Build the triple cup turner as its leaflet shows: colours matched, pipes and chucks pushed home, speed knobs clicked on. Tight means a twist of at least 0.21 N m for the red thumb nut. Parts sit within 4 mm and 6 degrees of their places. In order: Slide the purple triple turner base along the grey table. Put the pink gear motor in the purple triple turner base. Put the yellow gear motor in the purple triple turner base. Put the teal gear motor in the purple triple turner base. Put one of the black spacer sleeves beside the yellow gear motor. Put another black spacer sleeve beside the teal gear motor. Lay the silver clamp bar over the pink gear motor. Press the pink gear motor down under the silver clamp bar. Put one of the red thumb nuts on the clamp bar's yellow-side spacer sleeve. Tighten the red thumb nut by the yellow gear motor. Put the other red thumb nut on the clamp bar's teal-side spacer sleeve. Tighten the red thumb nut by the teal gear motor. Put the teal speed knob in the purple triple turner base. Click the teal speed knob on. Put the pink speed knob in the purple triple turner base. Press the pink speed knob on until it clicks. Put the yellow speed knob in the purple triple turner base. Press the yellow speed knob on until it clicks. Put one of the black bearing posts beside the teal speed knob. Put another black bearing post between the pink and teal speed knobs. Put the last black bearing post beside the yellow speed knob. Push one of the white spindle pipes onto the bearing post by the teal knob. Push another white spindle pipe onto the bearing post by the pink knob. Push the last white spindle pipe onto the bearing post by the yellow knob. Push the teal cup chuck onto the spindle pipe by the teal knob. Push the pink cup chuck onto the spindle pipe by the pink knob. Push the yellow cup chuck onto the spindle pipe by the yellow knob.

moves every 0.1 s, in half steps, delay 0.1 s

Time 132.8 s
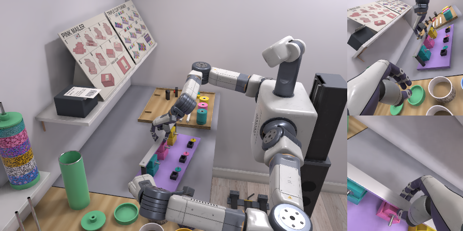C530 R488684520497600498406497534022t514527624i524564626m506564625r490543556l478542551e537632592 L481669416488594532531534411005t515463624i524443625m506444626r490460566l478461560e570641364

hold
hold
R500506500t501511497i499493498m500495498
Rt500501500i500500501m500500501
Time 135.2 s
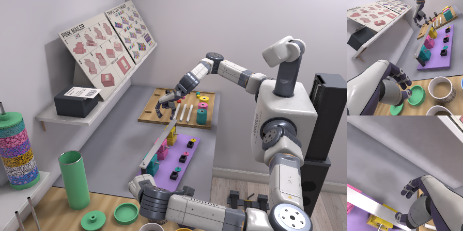C530 R494673558498600499407498537041t515518624i524575626m506575625r490540566l478539560e563629625 L481669416488594532531534411005t515463624i524443625m506444626r490460566l478461560e570641364

R525530650500502500500e619526573
R525530650499504498500e619522560
R524528649502504499500e619518550
R525530650502504499500e610520536
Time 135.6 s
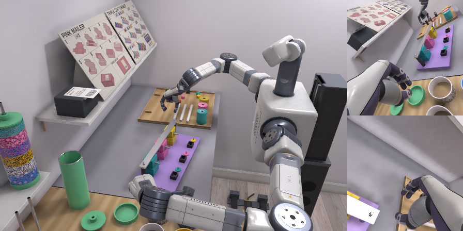C530 R499679587499600499408499539041t515518624i524575626m506575625r490540566l478539560e586633637 L481669416488594532531534411005t515463624i524443625m506444626r490460566l478461560e570641364

R525530647e605516527
R526530649500504500500
R525530647502504499500
R525530650502504499500
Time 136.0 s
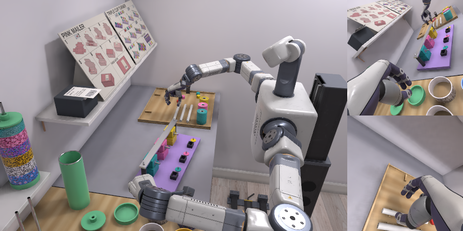C530 R504685615499600499409499540041t515518624i524575626m506575625r490540566l478539560e605636641 L481669416488594532531534411005t515463624i524443625m506444626r490460566l478461560e570641364

R524530649
R525530650500504500500
R524528643
R521526630502504499500
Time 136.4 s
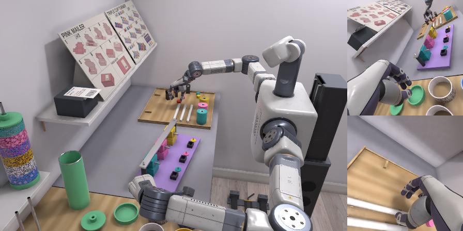C530 R509691643500600499409500542041t515518624i524575626m506575625r490540566l478539560e614638642 L481669416488594532531534411005t515463624i524443625m506444626r490460566l478461560e570641364

R517526600
R511528564
R505524532
hold
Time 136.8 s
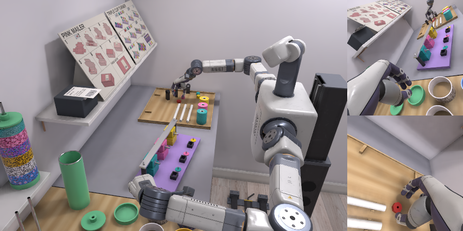C530 R512696660501600500410501543041t515518624i524575626m506575625r490540566l478539560e616639642 L481669416488594532531534411005t515463624i524443625m506444626r490460566l478461560e570641364

hold
hold
hold
hold
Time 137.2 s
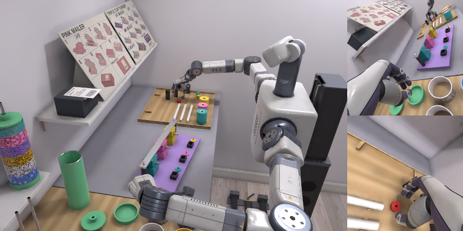C530 R512697661501600500410500543041t515518624i524575626m506575625r490540566l478539560e615639642 L481669416488594532531534411005t515463624i524443625m506444626r490460566l478461560e570641364

R502512499
R502524499
R502538499500502500500
R499542498
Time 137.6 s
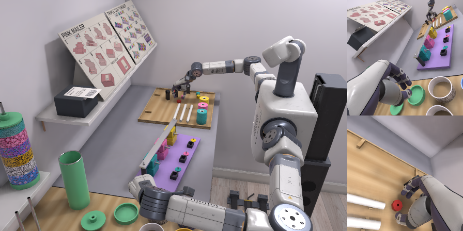C530 R512700661500600500410500544041t515518624i524575626m506575625r490540566l478539560e615639642 L481669416488594532531534411005t515463624i524443625m506444626r490460566l478461560e570641364

R499538498
R500530500
hold
hold
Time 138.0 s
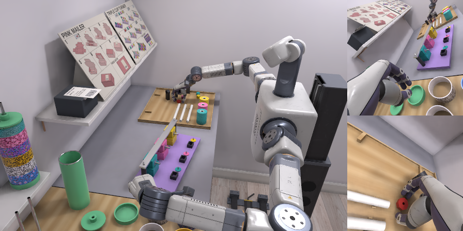C530 R512706661501600500410500544041t515518624i524575626m506575625r490540566l478539560e614640642 L481669416488594532531534411005t515463624i524443625m506444626r490460566l478461560e570641364

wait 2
R500500500
Rt500505500i500495500m500496500
hold
Ri500494500m500496500
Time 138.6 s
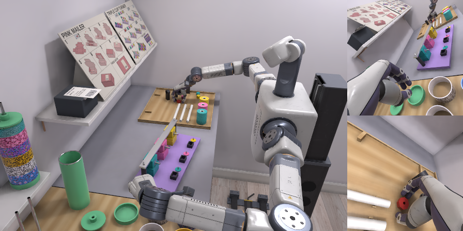C530 R512706660500600500410500544035t515522624i524571626m506572625r490540566l478539560e614640642 L481669416488594532531534411005t515463624i524443625m506444626r490460566l478461560e570641364

Rt500504500i500494500m500496500
Rt500504500i500494500m500496500
Rt500504500i500494500m500496500
Rt500504500i500494500m501496500
